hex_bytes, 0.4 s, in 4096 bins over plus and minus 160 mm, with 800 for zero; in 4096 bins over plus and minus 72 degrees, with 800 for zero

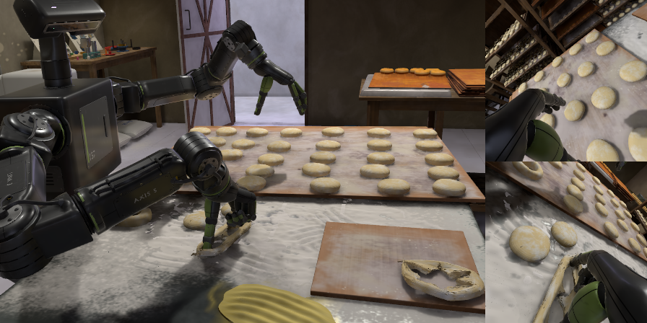R -47 428 861, 1 100 0, 47 0 89, 85, tips 18 -24 119, 16 110 122, 6 44 75, -10 40 67, -21 39 60. L 87 273 1278, 0 100 0, -99 0 11, 96, tips 15 12 123, 21 -106 124, 4 -106 125, -13 -107 122, -28 -104 102. Base. Camera 439, -1 31 95, 100 4 0

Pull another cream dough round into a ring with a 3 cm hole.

8007FB763800800800CBC7F2A3A87380D5D981F80B8017CA8017FF7C48008007CF8047FB802800800800000800800800800800800800800800800800800800800800800800800
